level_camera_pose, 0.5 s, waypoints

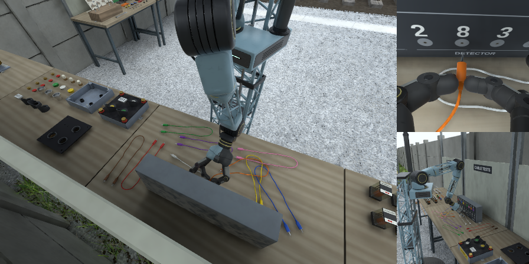R 29 791 342, -37 72 -59, -86 -3 50, 6, tips 0 -18 158, 30 94 176, 0 12 160, -30 93 176. Camera 855, -2 78 62, 100 3 0
R507698335463572441414497550006t500500500i500500500m500500500r500500500

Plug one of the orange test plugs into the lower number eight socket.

R506698332463572441414497550000t500508495i500499500m500489494
